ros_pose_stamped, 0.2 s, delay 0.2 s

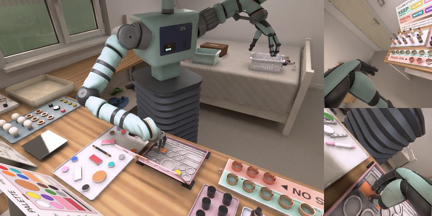R 299 -249 28, 0 0 -100, -45 89 0, 9, tips 13 30 104, 20 50 105, 5 52 105. L 417 177 411, 0 0 -100, -100 0 0, 81, tips 13 10 103, 18 -89 104, 3 -90 105. Base. Camera 863 -554 642, -73 43 -53, 53 85 -4
right_pose: {position: {x: 0.2990, y: -0.2486, z: 0.0275}, orientation: {x: -0.232, y: 0.973, z: 0.000, w: 0.001}}
right_gripper: {position: 0.0087}
right_thumb: {thumb_x: 0.0132, thumb_y: 0.0296, thumb_z: 0.1036}
right_index: {index_x: 0.0196, index_y: 0.0499, index_z: 0.1046}
right_middle: {middle_x: 0.0050, middle_y: 0.0519, middle_z: 0.1047}
left_pose: {position: {x: 0.4175, y: 0.1771, z: 0.4109}, orientation: {x: 0.707, y: -0.708, z: 0.002, w: 0.001}}
left_gripper: {position: 0.0806}
left_thumb: {thumb_x: 0.0127, thumb_y: 0.0103, thumb_z: 0.1033}
left_index: {index_x: 0.0178, index_y: -0.0890, index_z: 0.1043}
left_middle: {middle_x: 0.0034, middle_y: -0.0895, middle_z: 0.1052}
base: {forward: 0.0000, left: 0.0000, turn_left: 0.000}

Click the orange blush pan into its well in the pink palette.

right_pose: {position: {x: 0.2980, y: -0.2500, z: 0.0282}, orientation: {x: -0.232, y: 0.973, z: 0.000, w: 0.002}}
right_gripper: {position: 0.0246}
right_thumb: {thumb_x: 0.0122, thumb_y: 0.0169, thumb_z: 0.1046}
right_index: {index_x: 0.0206, index_y: 0.0610, index_z: 0.1057}
right_middle: {middle_x: 0.0060, middle_y: 0.0590, middle_z: 0.1057}
left_pose: {position: {x: 0.4182, y: 0.1771, z: 0.4106}, orientation: {x: 0.707, y: -0.708, z: 0.002, w: 0.001}}
base: {forward: 0.0000, left: -0.0002, turn_left: 0.001}
